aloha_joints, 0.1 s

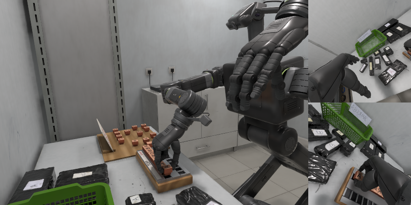R joints 91 -4 -86 76 44 -86 81, 561 128 70, 0 0 -100, 100 -2 0, 13, tips 15 27 124, 15 65 125, 6 45 63, -10 43 56, -22 42 51. L joints 120 70 -73 97 85 -93 26, 498 398 336, 0 0 -100, -100 0 0, 96, tips 15 12 123, 21 -106 124, 4 -106 125, -13 -107 122, -28 -104 102. Torso joints 183. Base. Camera 808 664 415, -36 -91 -21, -92 38 -5
[2.101, 1.229, -1.277, 1.700, 1.481, -1.614, 0.455, 1.00, 0.015, 0.012, 0.123, 0.021, -0.106, 0.124, 0.004, -0.106, 0.125, -0.013, -0.107, 0.122, -0.028, -0.104, 0.102, 1.585, -0.070, -1.498, 1.322, 0.768, -1.506, 1.412, 0.13, 0.015, 0.027, 0.124, 0.015, 0.065, 0.125, 0.006, 0.045, 0.063, -0.010, 0.043, 0.056, -0.022, 0.042, 0.051, 0.183, 0.000, 0.000, 0.000]

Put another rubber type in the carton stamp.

[2.101, 1.229, -1.276, 1.700, 1.482, -1.615, 0.455, 1.00, 0.015, 0.012, 0.123, 0.021, -0.106, 0.124, 0.004, -0.106, 0.125, -0.013, -0.107, 0.122, -0.028, -0.104, 0.102, 1.564, -0.069, -1.510, 1.319, 0.748, -1.491, 1.421, 0.00, 0.015, 0.028, 0.124, 0.015, 0.064, 0.125, 0.006, 0.045, 0.062, -0.010, 0.044, 0.055, -0.021, 0.042, 0.051, 0.183, 0.000, 0.000, 0.000]
